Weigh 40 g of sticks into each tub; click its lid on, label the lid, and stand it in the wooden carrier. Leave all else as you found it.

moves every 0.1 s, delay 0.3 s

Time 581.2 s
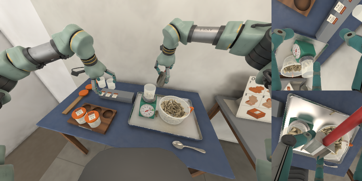C540 R540578376501596530594510466089t500489647i568541644m446542645e590522308 L455580353508596527426487566096t500556646i548472647m451472646e391541304 E500540

R518537497518462499500
R518536496523463501500
R517533496528467504500
R515530494530473507500
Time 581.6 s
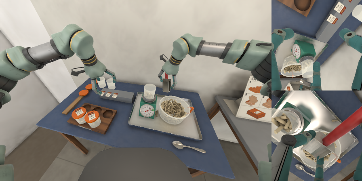C540 R546591376487595529599510510089t500489647i568541644m446542645e602533306 L455580353508596527426487566096t500556646i548472647m451472646e391541304 E500540

R511534490523483507500
R509541485
R506545482
R506545481
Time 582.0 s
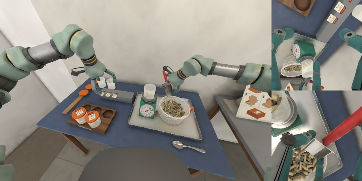C540 R551601376472585545588505546089t500489647i568541644m446542645e618547297 L455580353508596527426487566096t500556646i548472647m451472646e391541304 E500540

R507538481501500500500
R508531482
R508525484
R507523486499500500500
